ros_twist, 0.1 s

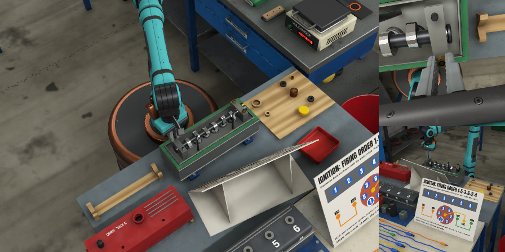R 477 -218 165, 0 0 -100, 4 -100 0, 12. Camera 1324 -681 1553, -49 31 -81, 61 79 -7

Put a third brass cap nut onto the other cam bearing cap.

twist: {linear: {x: 0.000, y: 0.000, z: 0.000}, angular: {x: 0.00, y: 0.00, z: 0.00}}
gripper: {position: 0.023}
